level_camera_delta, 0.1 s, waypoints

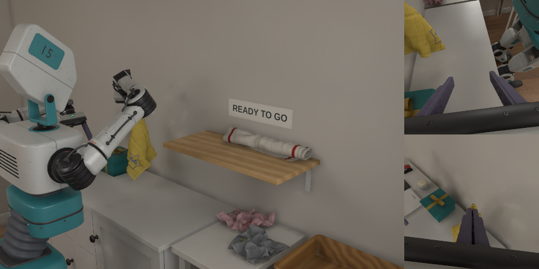R -291 451 1853, 11 70 71, 99 0 -16, 2. L -556 607 1859, 45 77 -45, -71 0 -70, 85. Base. Camera 839, 0 29 96, 100 1 0

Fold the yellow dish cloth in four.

R500502529503476500498 L496506497506500506500 B500500500
